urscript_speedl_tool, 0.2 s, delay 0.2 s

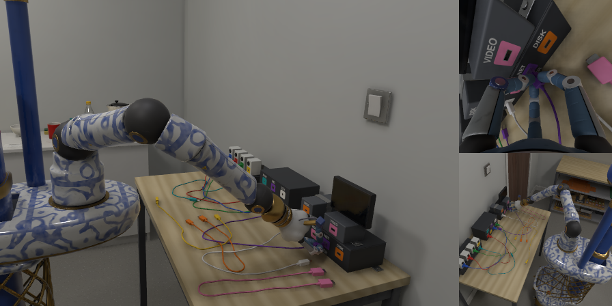R 263 506 911, 71 63 31, -57 78 -27, 9, tips 0 -9 143, 13 5 144, -13 5 144. Base. Camera 547, 1 27 96, 100 -4 0

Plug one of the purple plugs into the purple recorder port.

speedl(in_tool([0.002, 0.000, 0.005, 0.02, -0.01, 0.01]), a=5)
rq_move(255)
set_thumb([0.000, 0.000, 0.000])
set_index([0.000, 0.000, 0.000])
set_middle([0.000, 0.000, 0.000])
set_base([0.000, 0.000, 0.00])
